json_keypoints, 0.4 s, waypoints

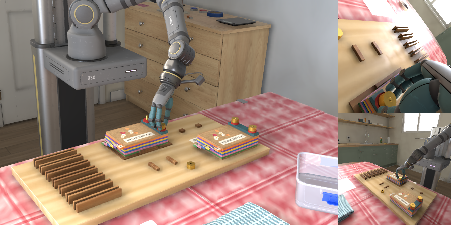R 512 12 85, 0 1 -100, 31 -95 -1, 22, tips 13 22 105, 20 56 106, 5 57 106. Base. Camera 1417 -648 600, -73 56 -39, 59 81 4
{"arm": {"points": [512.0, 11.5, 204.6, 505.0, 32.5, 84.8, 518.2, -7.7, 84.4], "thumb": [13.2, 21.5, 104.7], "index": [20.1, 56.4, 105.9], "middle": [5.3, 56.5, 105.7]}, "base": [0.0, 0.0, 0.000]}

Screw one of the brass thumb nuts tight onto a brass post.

{"arm": {"points": [512.8, 11.5, 204.3, 509.2, 22.3, 84.4, 515.6, 2.6, 84.3], "thumb": [14.0, 38.9, 99.3], "index": [19.2, 45.6, 103.1], "middle": [5.4, 45.5, 101.6]}, "base": [0.0, 0.1, 0.000]}
